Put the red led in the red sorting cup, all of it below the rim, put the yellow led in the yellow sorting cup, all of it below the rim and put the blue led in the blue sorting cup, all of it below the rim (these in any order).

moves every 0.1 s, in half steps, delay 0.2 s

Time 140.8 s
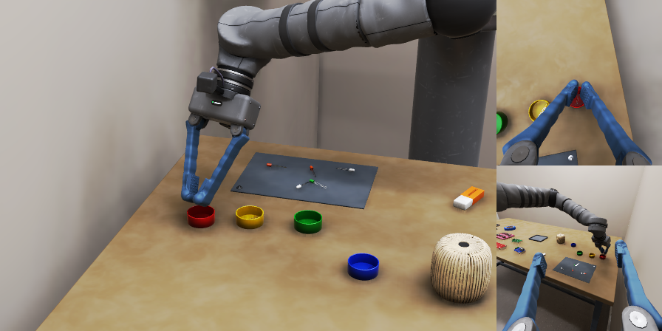C527 R511587626512507401403480487124e526603768 L478649515469582452415500553005e566570505

L503514507
hold
hold
hold
hold
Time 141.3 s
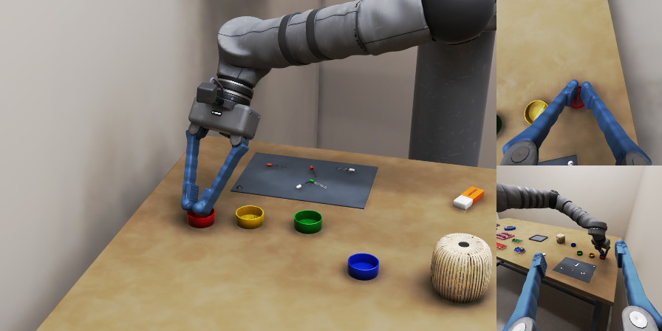C527 R511587626512507401403480487124e526603768 L478653515469582452416500554005e566572506

L500500500500500500504
hold
hold
hold
hold
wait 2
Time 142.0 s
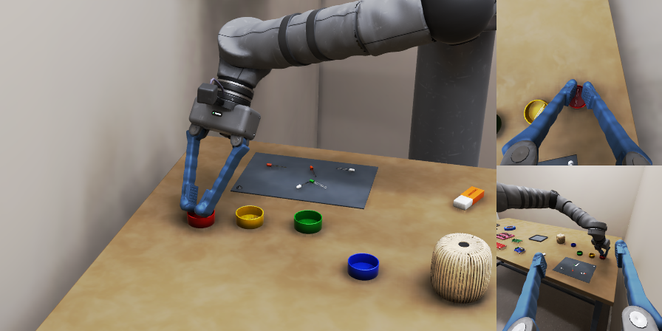C527 R511587626512507401403480487124e526603768 L478653515469582452416500554010e566572506

L500484500
L501464502500500500540
L506432508
L512410518
L521402532e507444497
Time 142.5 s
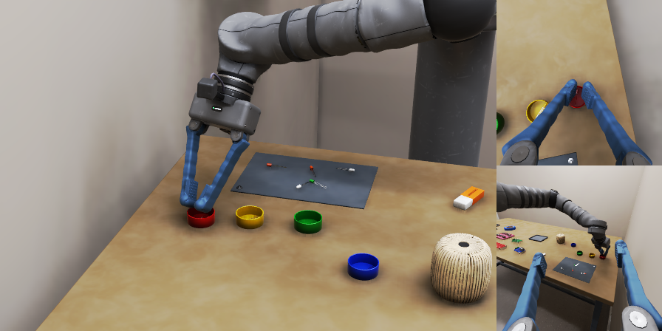C527 R511587626512507401403480487124e526603768 L478650515469582452416500554010e566571506

L527408540
L527432540
L522454534
L513478520
hold
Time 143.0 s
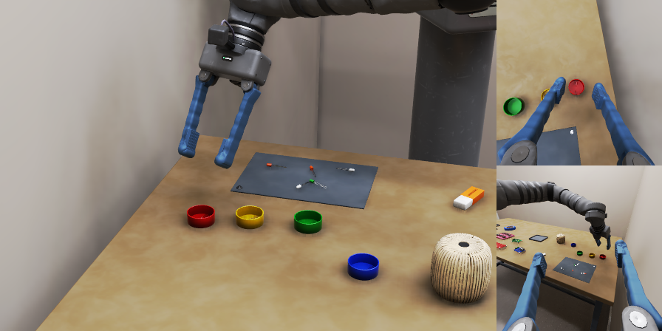C527 R511587626512507401403480487124e526603768 L483633522469582452416499554050e568561504

L502498503
hold
hold
hold
hold
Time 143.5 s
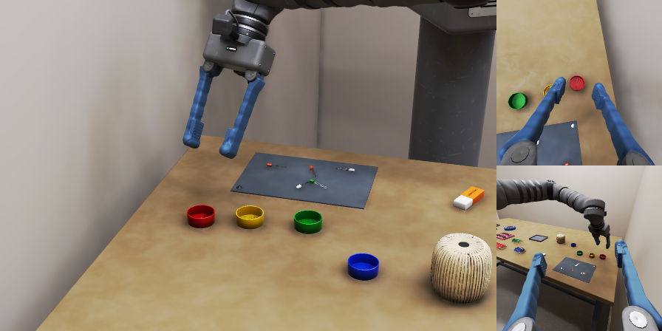C527 R511587626512507401403480487124e526603768 L484631524469582452416500554050e568560505

hold
hold
hold
hold
hold
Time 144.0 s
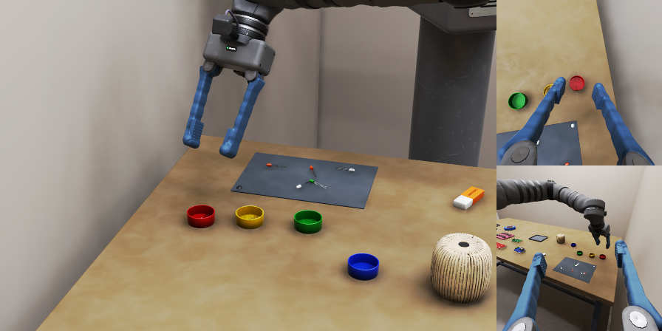C527 R511587626512507401403480487124e526603768 L484631524469582452416500554050e568560505

done
